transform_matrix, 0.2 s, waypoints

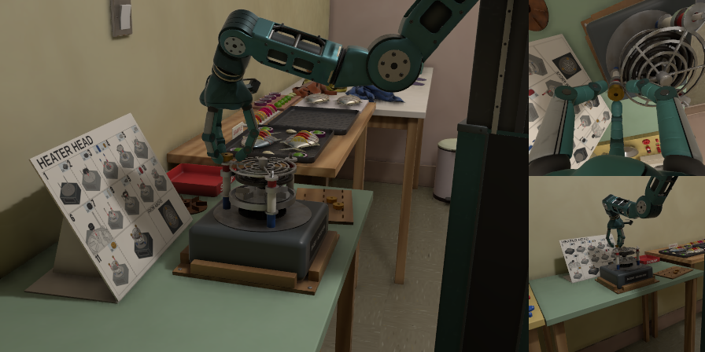R 239 -474 206, 0 1 -100, 53 85 1, 33, tips 0 -25 152, 21 12 152, -21 12 153. Base. Camera 1165 191 517, -81 -51 -30, -53 85 1
matrix: -0.846 0.533 0.003 0.239 0.533 0.846 0.006 -0.474 0.001 0.006 -1.000 0.206; gripper: 0.033; thumb: 0.000 -0.025 0.152; index: 0.021 0.012 0.152; middle: -0.021 0.012 0.153
base: 0.000 0.000 0.000

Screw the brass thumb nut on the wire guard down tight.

matrix: -0.989 -0.150 0.002 0.238 -0.150 0.989 0.002 -0.474 -0.002 0.001 -1.000 0.205; gripper: 0.032; index: 0.021 0.013 0.152
base: 0.000 0.000 0.001
